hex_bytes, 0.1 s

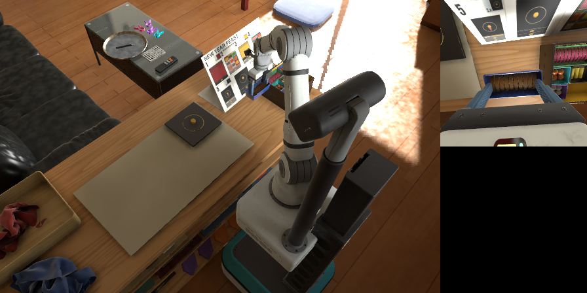R 175 1135 1163, 0 100 0, 70 0 71, 94. Base. Camera 1308, 0 81 59, 100 0 0

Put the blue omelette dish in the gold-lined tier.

7999247FE80080080019E800800800
